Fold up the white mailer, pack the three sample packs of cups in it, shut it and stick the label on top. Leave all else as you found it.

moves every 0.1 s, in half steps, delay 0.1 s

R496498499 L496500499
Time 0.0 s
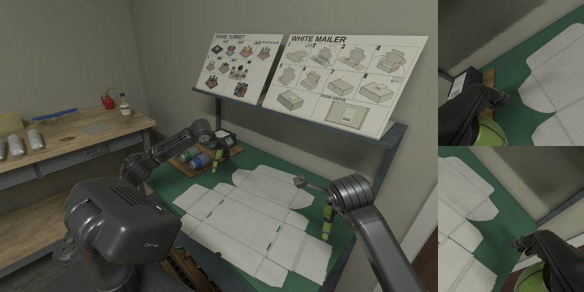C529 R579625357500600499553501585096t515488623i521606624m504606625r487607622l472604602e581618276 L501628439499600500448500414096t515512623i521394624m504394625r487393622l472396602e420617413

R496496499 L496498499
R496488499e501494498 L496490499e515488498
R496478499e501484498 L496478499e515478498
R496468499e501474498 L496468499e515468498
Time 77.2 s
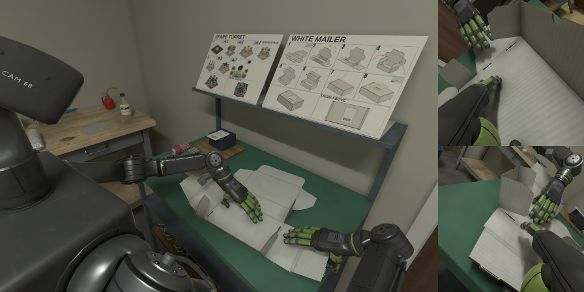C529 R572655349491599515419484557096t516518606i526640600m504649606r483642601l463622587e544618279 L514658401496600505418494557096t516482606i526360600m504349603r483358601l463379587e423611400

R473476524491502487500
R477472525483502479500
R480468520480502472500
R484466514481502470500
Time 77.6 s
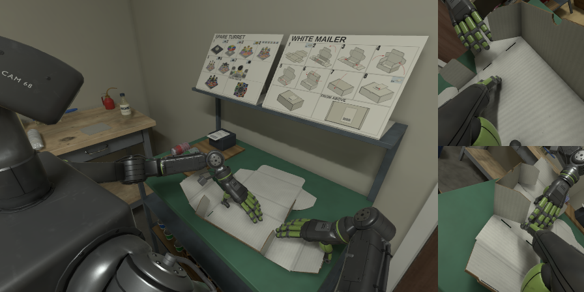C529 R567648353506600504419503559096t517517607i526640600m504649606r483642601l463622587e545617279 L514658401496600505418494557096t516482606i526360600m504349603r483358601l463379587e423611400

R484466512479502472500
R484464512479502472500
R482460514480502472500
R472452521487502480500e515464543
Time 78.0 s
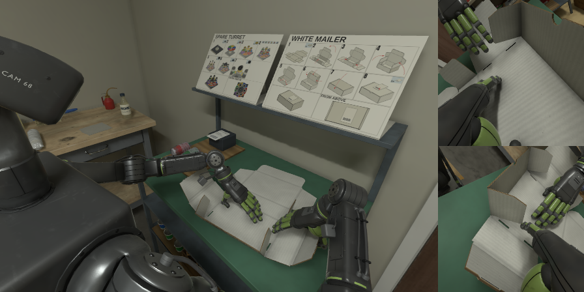C529 R565640355527595489423529557096t516517607i526640601m504649606r483642601l463622587e547613283 L514658401496600505418494557096t516482606i526360600m504349603r483358601l463379587e423611400

R461446529492502490500e519454538
R456448532505500505500e514464535
R453458531515498523500e503488530
R455468529521498530500
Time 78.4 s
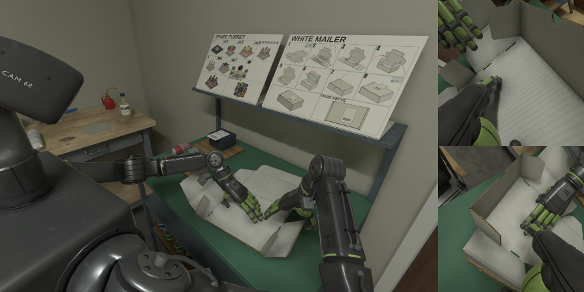C529 R556629362525596490423526558096t516517607i526640601m504649606r483642601l463622587e551606287 L514658402496600505418494557096t516482606i526360600m504349603r483358601l463379587e423611400

R457478530521498530500
R457484530521498530500
R457488528521498530500
R460494527521498530500
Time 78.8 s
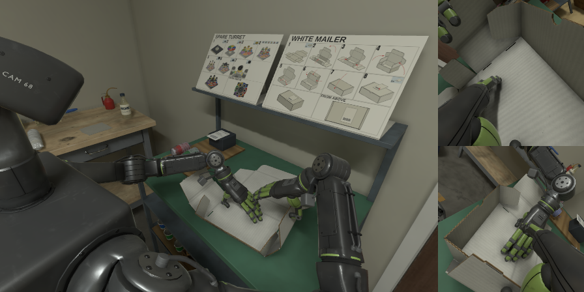C529 R546624369502600507419498558096t516517607i526640600m504649606r483642601l463622587e548610289 L514658401496600505418494557096t516482606i526360600m504349603r483358601l463379587e423611400

R462500525521498528500
R464506526521498528500
R470508521518498527500
R503500497507498512500
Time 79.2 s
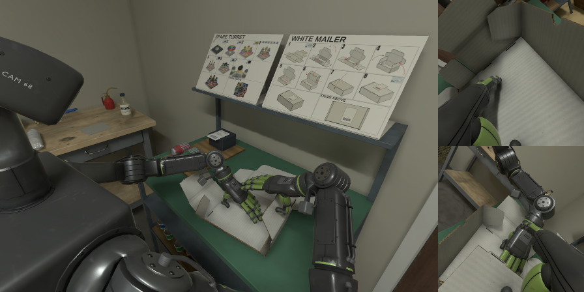C529 R538624375481596522421472555096t516517606i526640600m504649606r483642601l463622587e545616289 L514658401496600505418494557096t516482606i526360600m504349603r483358601l463379587e423611400

R539490471495500495500
R566484453491502485500
R576484446490502485500
R582486441
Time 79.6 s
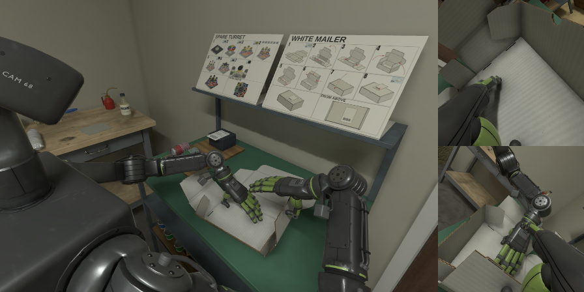C529 R550621366488598517420480556096t516518606i526640600m504649606r483642601l463622587e548611285 L514658401496600505418494557096t516482606i526360600m504349603r483358601l463379587e423611400

R577488444
R547494465
R516500488
hold
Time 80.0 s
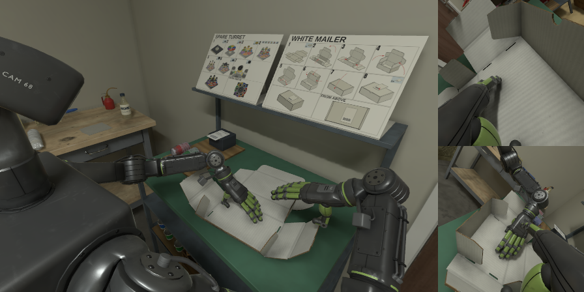C529 R561619358489598517420481557096t516518606i526640600m504649606r483642601l463622587e551607281 L514658401496600505418494556096t516482606i526360600m504349603r483358601l463379587e423611400

hold
hold
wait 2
R496504499
hold
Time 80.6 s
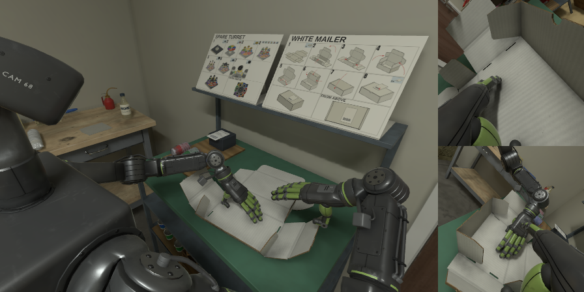C529 R561619358489598516420482557096t516518606i526640600m504649606r483642601l463622587e550607281 L514658401496600505418494557096t516482606i526360600m504349603r483358601l463379587e423611400

R498502499
hold
hold
R454512511493486496500e501494527 L490496499
R409524523484472490500e500492539 L491454502
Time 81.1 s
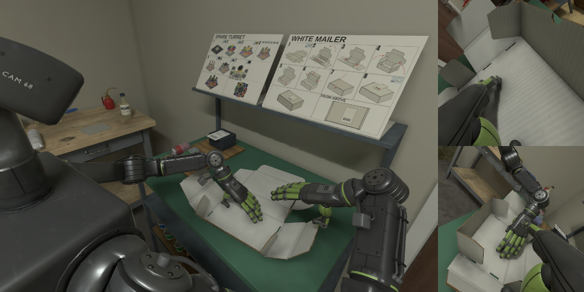C529 R557620358490599513417484554096t516518606i526640600m504649606r483642601l463622587e551607281 L513658401495600505418493557096t516482606i526360600m503350604r483358601l463379587e423610401

R393530528483470487500 L499420512499502504500m502501503
R393532528485474488500e491504558 L501408519497506497500m503496498
R422536523490484489500e492502547 L499428518499508498500m502495496
R466522512 L498466508m500498497
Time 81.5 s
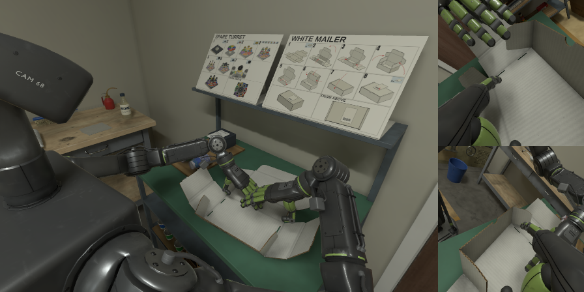C529 R538628365498600500408498539096t516518606i526640600m504649606r483642601l463622587e550607288 L515642406495600504420494560096t516482607i526360600m505351608r483358601l463379587e425602404

L498492499500500500500m500499498
hold
R499502498
hold
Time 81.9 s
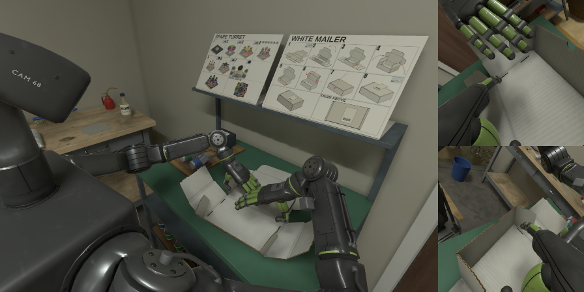C529 R538629365498600500408498539096t516518606i526640600m504649606r483642601l463622587e550607289 L515641406495600504420494560096t516482607i526360600m504351606r483358601l463379587e426601404

R489506501499500498500 L492488500
R474528514498500491500 L495460511502504499500
R460554525497500487500 L496440530507506498500
R456576532495500486500 L492450554513508497500
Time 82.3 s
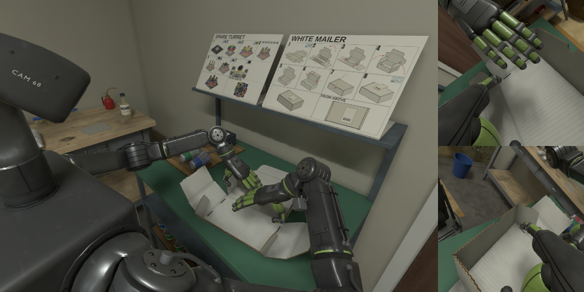C529 R534635368503600499408503538096t516518606i526640600m504649606r483642601l463622587e548610291 L515633409496600506421493561096t516482607i526360600m505351606r483358601l463379587e427597405

R463586530495500488500 L485466571517508498500
R477592517 L481472578519508499500
R491586502 L482476568519506499500
R497562495 L487486534
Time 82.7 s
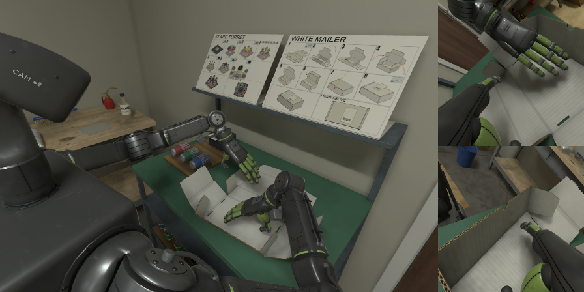C529 R529654372508600496408509538096t516518606i526640600m504649606r483642601l463622587e544616293 L513627426498598519425486564096t516482607i526360600m505350606r483358601l463379587e428589407

R497536495
R495522495
Rm500493508
R494512498m500488511r501500501
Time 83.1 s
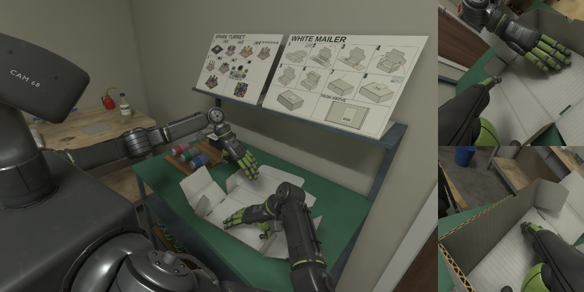C529 R530657372506600498408506539096t516518606i526641600m504654602r483642601l463622587e543618292 L513626427498598520425485564096t516482607i526360600m505350606r483358601l463379587e428588407

Rr501499501 L494502498
Rm500488511
Rr500500499 Lt505496503i498505505m500509508r501509508l503503504
Rm500491509 Lt505496504i497504505m499512510r502512510l504502503
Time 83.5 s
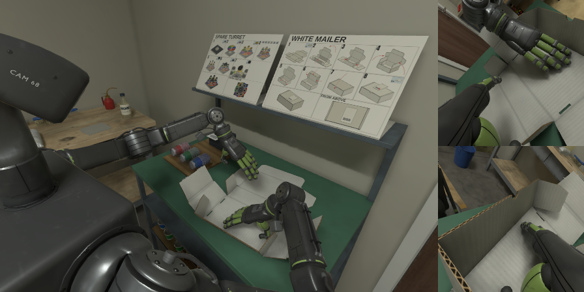C529 R529657372505600499408505538096t516518606i526641600m505651603r483641601l463622587e543618292 L512626428498598520425485564096t517482607i526361602m505352608r483360603l463379588e428588407

Rm500492508 Lt505497503i497508507m499513510r503512509l504503504
Rm499493508 Lt504499503i498512509m499513509r502513508l501509508
Lt504500502i501512509m500514508r502513507l499510508
Lt504501502i501512508m500514507r501513507l500510508
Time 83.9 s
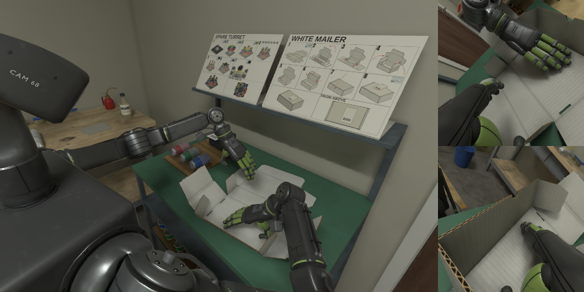C529 R529657372505600499408505539096t516518606i526641600m505652603r483642600l463622587e543618292 L513626428498598520425485564092t523479612i523373612m504370621r486378615l466388597e428588407

Lt503501502i500513507m500510504r501512506l502511507
Lt503501501i499513506m500508502r501511505l503511506
Lt502501501i499513505m500506501l503511505
Lt497501501i499514504m500506501l503511504
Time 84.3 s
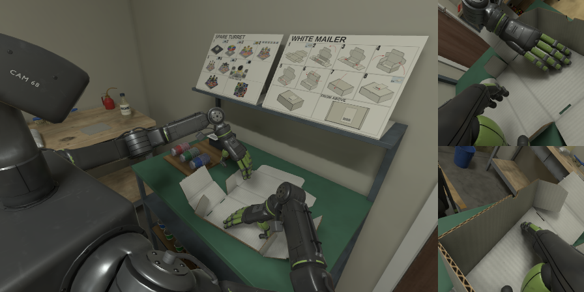C529 R529657372505600499408505539096t516518606i526641600m504652603r483642600l463622587e543618292 L513626428498598520425485564079t527480613i523390621m504383625r488392622l469401604e428588407

Lt496500501i499514504m500506501r500501500l503511504
Li499514503m500505500l503511503
Lt499500501i499514502m500504500l502509502
R495514497 Lt499502503i499514501m500504500l501505501
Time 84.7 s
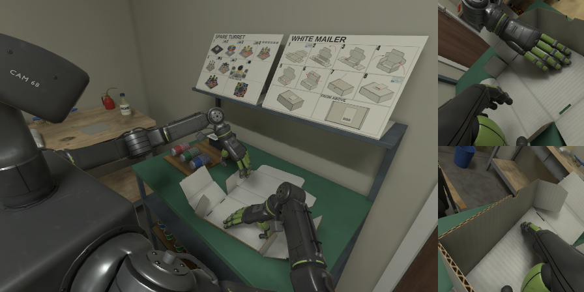C529 R529657372505600499408505539096t516518606i526641600m504652603r483642600l463622587e543618292 L513626428498598520425485564066t523480615i522408625m504390626r488393622l472415609e428588407

R495520497 Lt500503503i499513501m500504500
R497522495 Lt500503503i500511500
R495524495m499497502 Lt500505504i500511500
R495526497m499498502 Lt500505504i500509500
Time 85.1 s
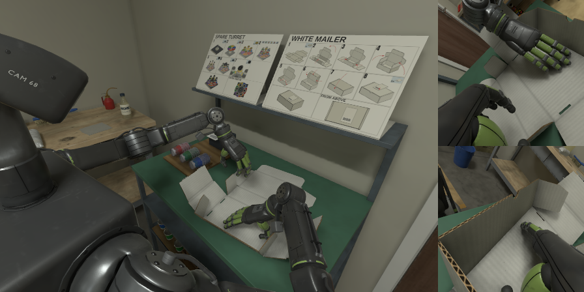C529 R529657372505600499408505539096t516519606i526641600m505653603r483642600l463622587e543618292 L512626427498598520425485564061t523484619i522423625m504394626r488393622l472417609e428588407

Rm499496503 Lt500504503
Rm499492508 Lt500504502
Rm499488511r500500501 Lt500504502
Ri500499501m498490510 Lt500505502
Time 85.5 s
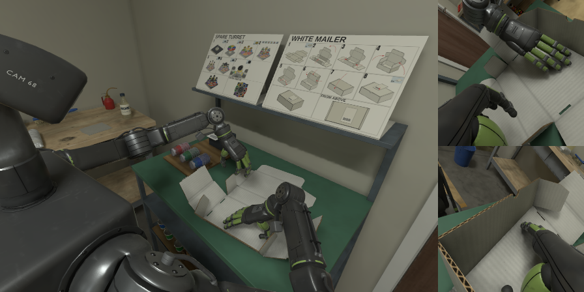C529 R529657372506600499408506539096t516519606i526641600m505653602r483642600l463622587e543618292 L513626427498598520425485564064t523490623i521429626m504394626r488393622l472417609e428588406

R495526495 L494512498
Rm500495506 L495546503t500503501
L497574505500502500500
Rm499496506r499501498 L497574503
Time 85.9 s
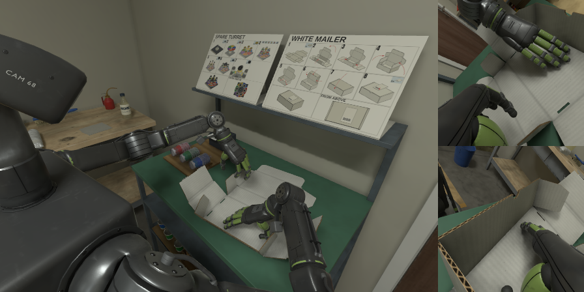C529 R529657372506600499408506539096t516518606i526640600m505653602r483642601l463622587e543618292 L513634428498598520425485565068t523494624i521429626m504394626r488393622l472417609e429592405

Ri499500500m499495507r499504495 L498556499
Rm498491510 L497530497
Rm498494507r500499501
hold
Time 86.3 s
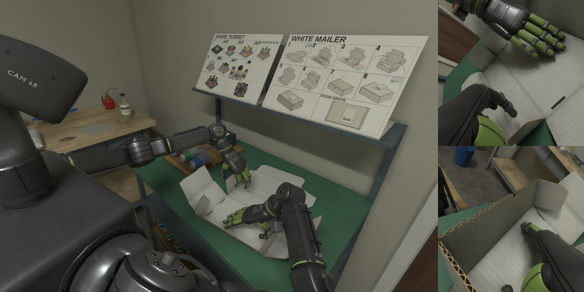C529 R530657372506600499408505539096t516519606i526641600m504654602r482645597l463622587e543618292 L513642429498598520426485565068t523495625i521429626m504394626r488393622l472417609e430595404

hold
R495526497
hold
L492500498
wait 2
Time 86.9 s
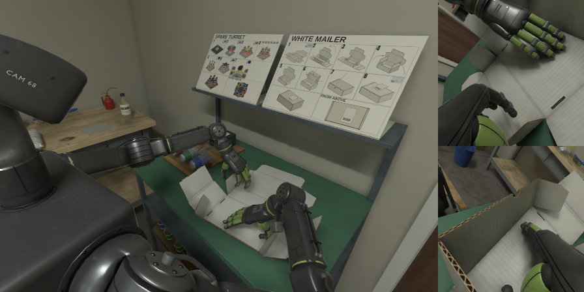C529 R530657372506600499408505539096t516519606i525641600m504654602r483643600l463622587e543618292 L513642429498598521425485565068t523495625i521429626m504394626r488393622l472417609e430595404

hold
Lt499490500i500507500
Lt498476500i500514496
Lt498475499i501514496
Lt501470494i500513496
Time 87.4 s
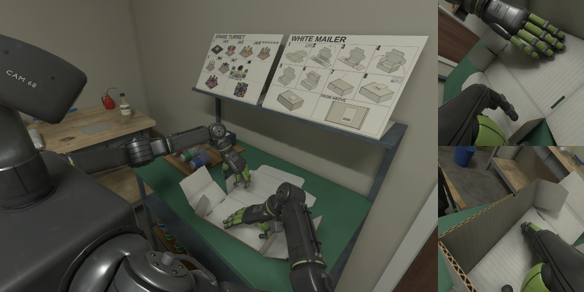C529 R530657372506600499408505539096t516519606i525641600m504654602r483643600l463622587e543618292 L513642429498598520425485565042t521475625i522442623m504394626r488393622l472417609e430595404

Lt503471491i499513494
L493500496t503473490i498512494
Lt503474487i499512493
Lt502474487
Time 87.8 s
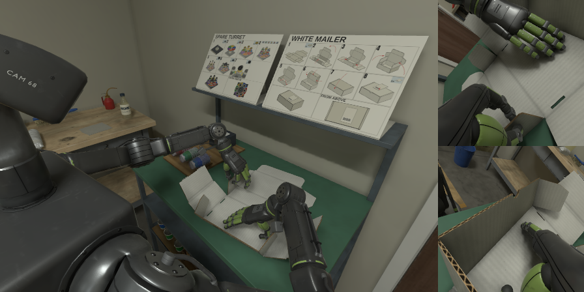C529 R530657372506600499408505539096t517519606i525641600m505654602r483643600l463622587e543618292 L513642429498598521425485565023t522457621i521445621m504394626r488393622l472417609e430595404

Lt502474486
Lt501474486
Lt501474485
hold
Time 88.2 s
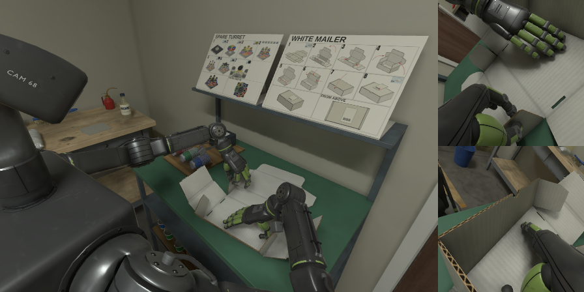C529 R530657372506600499408505539096t517519606i525641600m505654602r483643600l463622587e543618292 L513642429498598521425485565021t523454621i524442622m504394626r488393622l472417609e430595404

hold
L484498483502500499500
L475494469506502500500
L471496461508502500500e474508512
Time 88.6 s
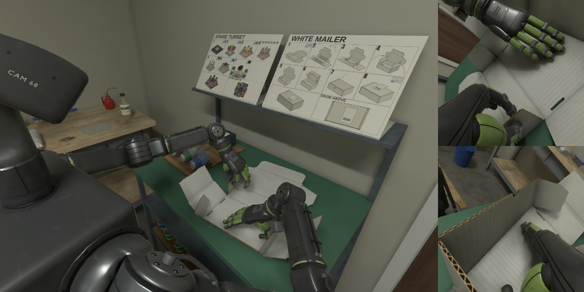C529 R530657372506600499408505538096t517519606i525641600m505654602r483643600l463622587e543618292 L512641427499597523425484565021t523454621i524442622m504394626r488393622l472417609e425597406

L471502459508500500500e477510508
L472508457510500503500
L473516454509502504500
L474526456511500507500
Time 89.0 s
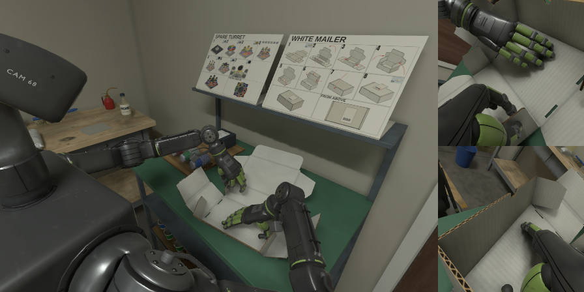C529 R529657372506600499407506538096t516520606i525641600m508654602r483643600l463622587e543618292 L507641419499595531425478563021t523454620i524442622m504394626r488393622l472417609e417600408

L475534460513500507500
L478540467516498510500
L482546473515498512500
L487546480513498512500
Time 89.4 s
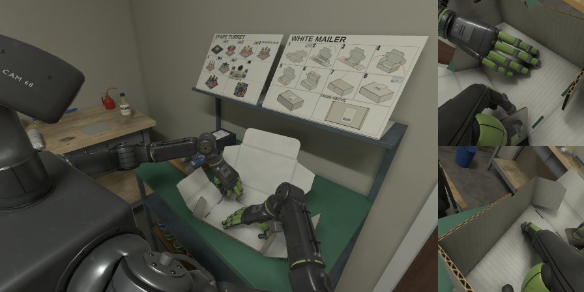C529 R529657372506600499408506538096t516520606i525641600m508654602r483643600l463622587e543618292 L504645412494591542426468559021t525453620i524441622m504394626r488393622l472417609e416602408

L489540489510498509500
R499528498 L488530497
hold
hold
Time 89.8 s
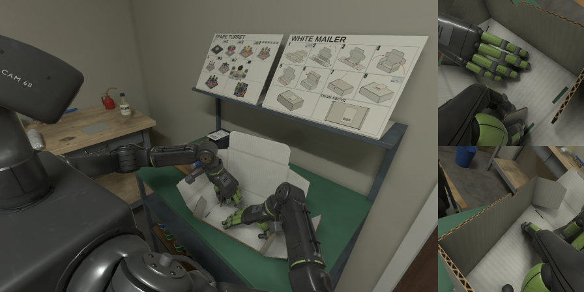C529 R529657372506600499408506538096t516520606i525641600m508654602r483643600l463622587e542618293 L503648410491588546426463557021t528454620i524441622m504394626r488393622l473417609e416604407

L495514505
hold
L495520505
L495524505
L493524504t498476486
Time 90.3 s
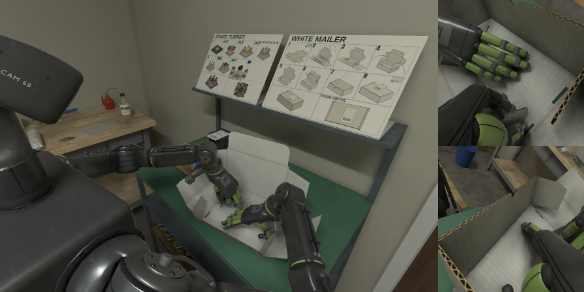C529 R529657372506600499408506538096t516520606i525641600m508654602r483643600l463622587e542618293 L503649410492589546426464557020t528454620i524442622m504395626r488393622l473417609e416604407

L492526506t497476486m501498499
Lt496476486m501497499
Lt495476486m502495499l498499500
Lt494476486m502493500
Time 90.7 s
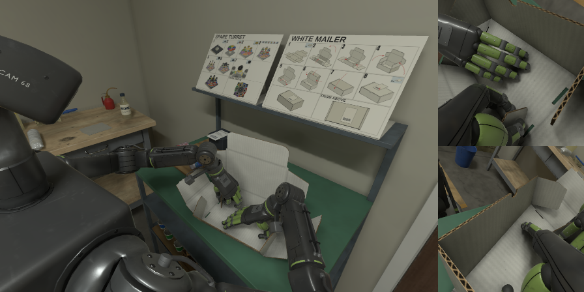C529 R529657372506600499408506538096t516520606i525641600m508654602r483643600l463622587e542618293 L503649410493589546426464557020t529453620i524442622m503395625r488393622l474417609e416604407

Lt493475486m503494500l497499500
R499524498
R499510498 L492526506
R497488497 L492528506
R489450495493498494500i501500500m495502497r500499501
R485414494495494497500m495504494 Lt496476486m500497500l499500500
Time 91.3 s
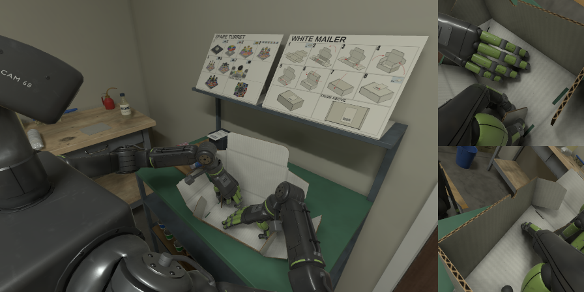C529 R529655372506600497408507538096t516518606i525640600m504651606r483643600l463622587e543617294 L503649410493589545426465557020t529453620i524442622m504396625r488393622l474417609e415604407

R494402492499498504500m499504494 Lt495476486m500495500l499499500
R502438492m501504495 Lm500493500
R501480496499502502500m502503496 Lt493475486l498499500
Rm502502497 Lt492475486m501492499
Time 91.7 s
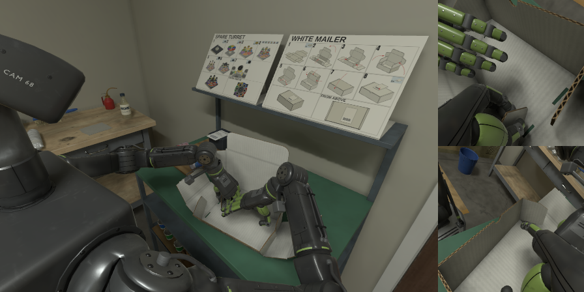C529 R528639370505600497407506536096t516518606i526641600m503654602r483642601l463622587e546612295 L503649410493589545426465557020t529453620i524442622m504396625r488393622l474417609e415604407

R498500499500500500500m501501499 Lt491475486m501491499l497500500
R502486499503500503500 L492528506
R509466496506502510500
R527446484509508515500m501500500
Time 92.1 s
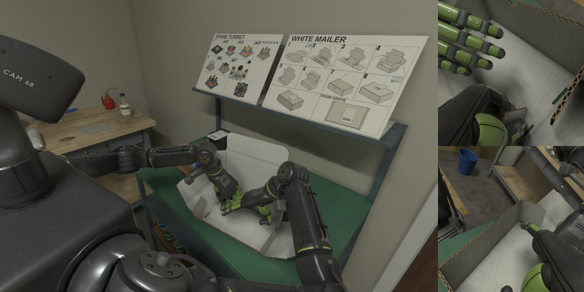C529 R528637370503600498407503536096t516518606i526641600m504655601r483642601l463622587e546611294 L503649410493589545426465557020t528453620i524441622m503395625r488393622l474416609e415604407

R550436468509516519500m500499501
R563442457510524517500m500499501
R564456455512528516500m500499501
R562468454515528512500m500497503
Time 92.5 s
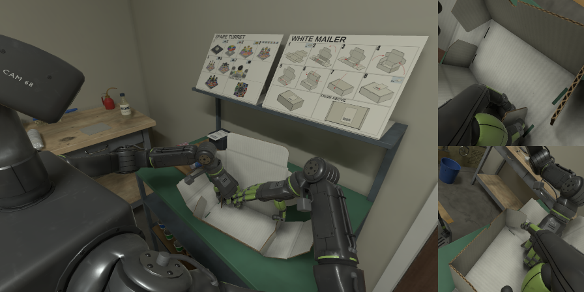C529 R539624363491599507413489548096t516518606i526641600m504654602r483642601l463622587e550608281 L503649410493589545426465557020t528453620i524441622m503396625r488393622l474416609e415604407

R562474454518530511500
R564480453515532512500m500497503
R571486452515530512500
R579490453513530512500
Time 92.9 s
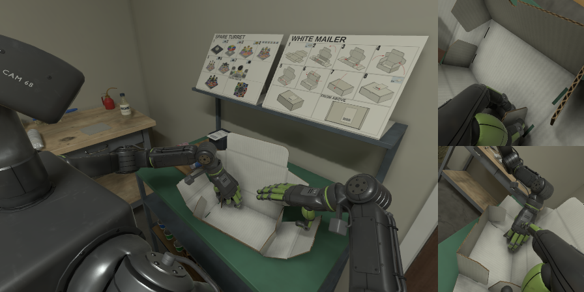C529 R553617353485596522428474564096t516518606i526641600m504651605r483642601l463622587e550605264 L503649410493589545426465557020t528453620i524441622m503395625r488393622l474416609e415604407

R581494451511532511500
R557496463508522508500
R523500485503510503500
R501504498500502500500
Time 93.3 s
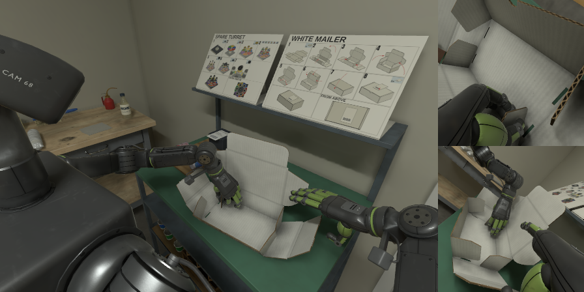C529 R567615345483593533443464573096t516518606i526641600m504650606r483642601l463622587e548604256 L503649410493589545426465557020t528453620i523441622m503396625r488393622l474417609e415604407

R496504501
Rt502499502i500498503m500498502r501498502l501499501
Rt505493508i498496505m500489510r502489510l503497504
R496502499t504488507i497496505m499488510r503489510l505497503
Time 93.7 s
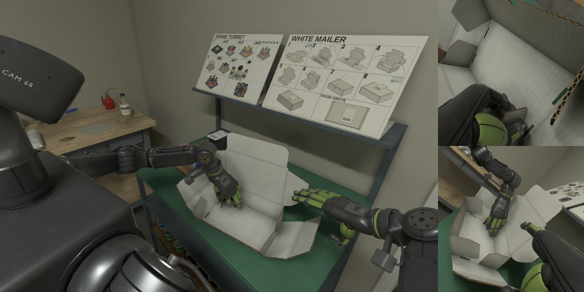C529 R567615346484593533443464574096t517517608i526640601m504649607r483641602l463621587e548604256 L503649410493589545426465557020t528453620i524441622m503395625r488393622l474416609e415604407

Rt504485506i498489510m499487510r502488509l502497504
Rt503485503i499489509m499487509r500487508l499490509
Rt503488503i499488509m499486508r498487508l495489509
Rt503492502i499488508m499486507r498486507l496489508
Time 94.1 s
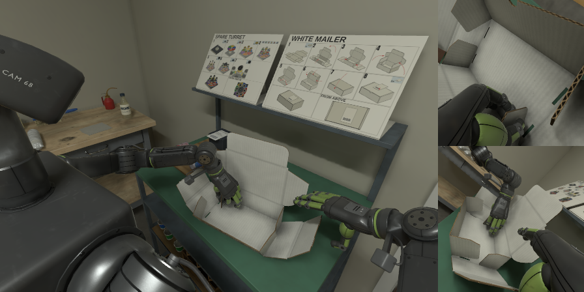C529 R567615346484593533443464574096t522499616i523628612m503631621r485624615l465614595e548604256 L503649410493589545426465557020t528453620i524441622m503396625r488393622l474416609e415604407

Rt503494502i499487507m499485506r500486506l496488507
Rt503494502i500487507m500485505r501486505l497487506
Rt500494502i499486506m500485504r501486504l498487506
Rt496495502i499486505m501485503r501486503l501488504
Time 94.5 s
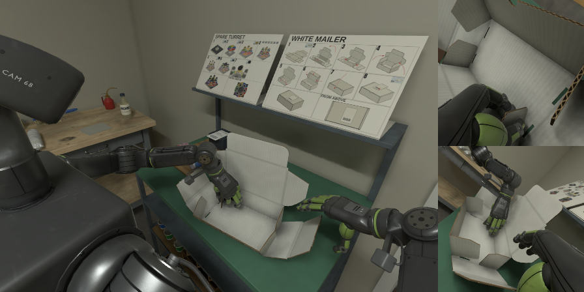C529 R567615346484593533443464574096t526491619i522612622m502612629r484606623l460598605e548604256 L503649410493589545426465557020t528453620i524441622m503396625r488393622l474416609e415604407

Rt491496501i499493503m501485502r501485502l503488504
Rt493496500i500502499m501485501r501485501l504489503
R499504498t495495499m500485500r501485500l504489502
R518520480506506508500m500485500r501486499l505489501
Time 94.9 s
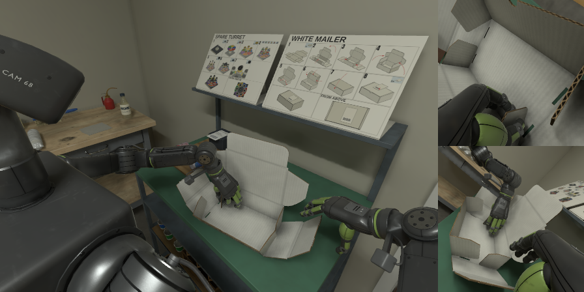C529 R567615346484593533443464574096t518485620i521600626m503592631r486587625l463583609e548604256 L503649410493589545426465557020t528453620i524441622m503396625r488393622l474416609e415604407

R543542455516514519500t499496500m500485499r501489499l505489501e487518486
R552560443519518524500m501487498r501492498l505489500
R549566449517518521500t500497500r501495498l504489499
R522576471511510513500t500495498m500494498r501496498l504489498
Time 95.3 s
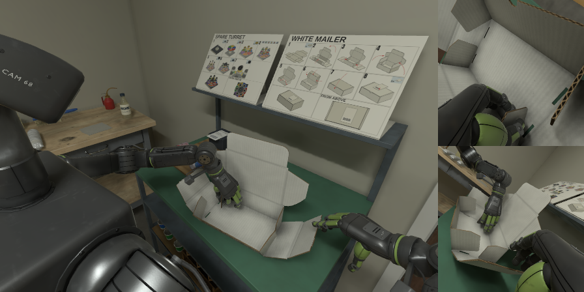C529 R576624337476586545456449574092t516480620i521600626m504574629r487573623l469569610e544608251 L503649410493589545426465557020t528453620i523441622m503396625r488393622l474417609e415604407

R495584495503504505500t500494498m500496497l504489498
R473570516m500497497l504489497
R458542526m500497498l504490496
R466520520l504490496
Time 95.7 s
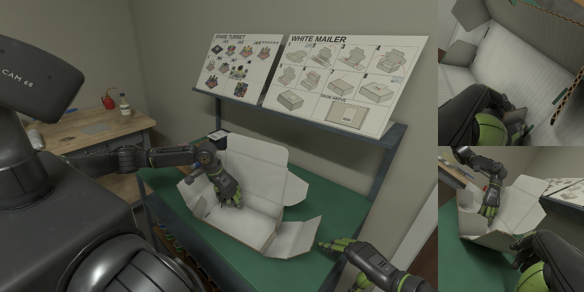C529 R575639337474584548461445574092t517478619i521600626m504569626r488570622l474554607e540616251 L503649410493589545426465558020t528453620i523441622m503396625r488393622l474416609e415604407

R483508508l504490495
Rl504491494
Rl504491494
Rl504492493
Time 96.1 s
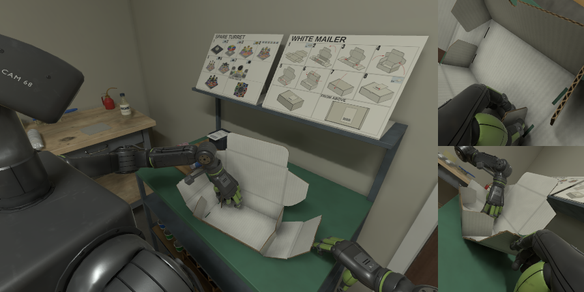C529 R572641339474584548460445574094t516475618i521600626m504567626r488570622l479542600e539617251 L503649410493589545426465557020t528453620i523441622m503396625r488393622l474416609e415604407

Rl503492493
Rl503492492
R496498499l503493492
Rl502495493
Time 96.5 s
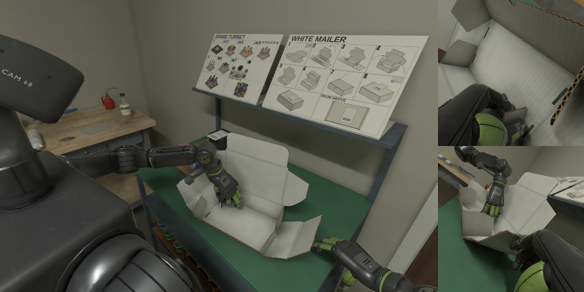C529 R572640339474584548460445574094t516475618i521600626m504567626r488570622l483531591e539616251 L503649410493589545426465557020t528453620i523441622m503396625r488393622l474416609e415604407

Rl501497495
Rl500499496
Rl500499497
R490500506500502500500l500500497
